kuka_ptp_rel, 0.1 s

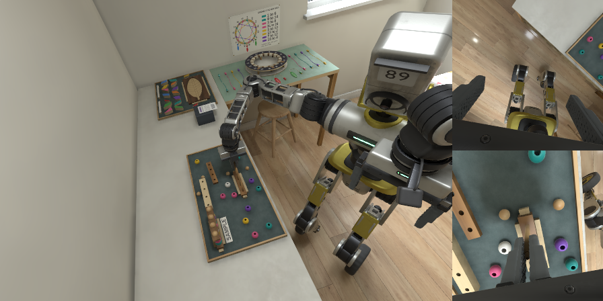R joints 111 90 -116 117 -93 85 -36, 335 -407 99, 0 0 -100, -89 45 0, 7. L joints 157 20 -126 77 -31 103 -137, 382 130 467, 0 0 -100, 0 -100 0, 110. Torso joints 382. Base. Camera 719 132 891, -38 -58 -72, -73 66 -15

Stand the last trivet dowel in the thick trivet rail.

R: PTP_REL {A1 -0.28, A2 -0.05, A3 -0.16, A4 -0.03, A5 -0.19, A6 -0.41, A7 0.03}
R: GRIP(0.0)
